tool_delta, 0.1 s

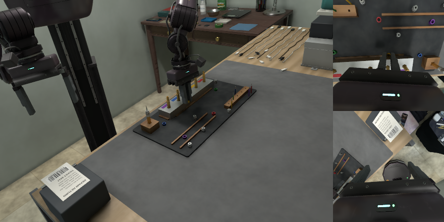R -348 319 594, 12 99 -13, -98 10 -16, 110. L 11 486 822, 5 99 -14, -74 -6 -67, 11. Base. Camera 539, -7 54 84, 99 13 0

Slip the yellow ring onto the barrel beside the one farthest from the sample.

R500500500 L485472464495513511489 B500500500
